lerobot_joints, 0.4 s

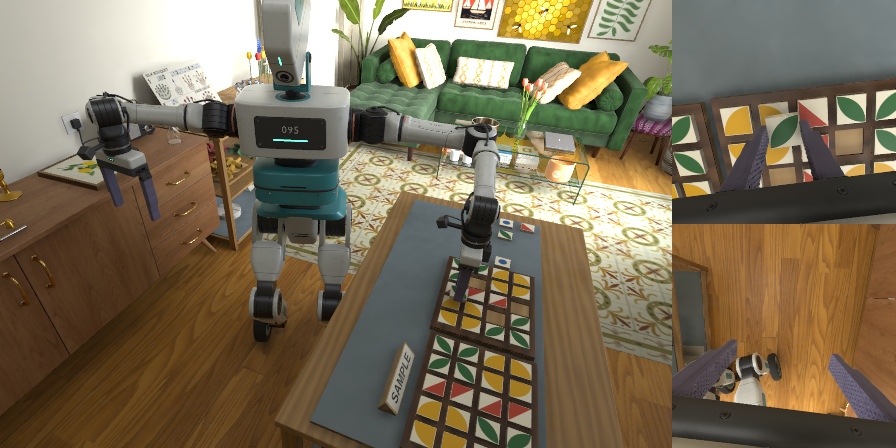R joints 127 81 -106 116 -76 105 -119, 350 -390 241, 0 0 -100, -42 -91 0, 128. L joints 91 78 -101 92 -89 81 -93, 426 484 70, -1 -1 -100, -95 30 0, 44. Torso joints 276. Base. Camera 1221 170 818, -82 -3 -57, -5 100 2
{"right_j1.pos": 126.5, "right_j2.pos": 81.4, "right_j3.pos": -106.2, "right_j4.pos": 116.3, "right_j5.pos": -75.9, "right_j6.pos": 105.4, "right_j7.pos": -118.9, "right_grip.pos": 100, "left_j1.pos": 91.2, "left_j2.pos": 77.6, "left_j3.pos": -100.7, "left_j4.pos": 91.9, "left_j5.pos": -89.4, "left_j6.pos": 80.6, "left_j7.pos": -93.3, "left_grip.pos": 35, "t1.pos": 276.1, "forward.pos": 0.0, "left.pos": 0.0, "turn_left.pos": 0.0}

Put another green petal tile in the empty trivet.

{"right_j1.pos": 126.6, "right_j2.pos": 81.3, "right_j3.pos": -106.1, "right_j4.pos": 116.2, "right_j5.pos": -75.7, "right_j6.pos": 105.6, "right_j7.pos": -118.9, "right_grip.pos": 100, "left_j1.pos": 91.5, "left_j2.pos": 69.5, "left_j3.pos": -103.3, "left_j4.pos": 65.5, "left_j5.pos": -84.4, "left_j6.pos": 79.4, "left_j7.pos": -113.6, "left_grip.pos": 32, "t1.pos": 274.3, "forward.pos": 0.0, "left.pos": 0.0, "turn_left.pos": 0.0}
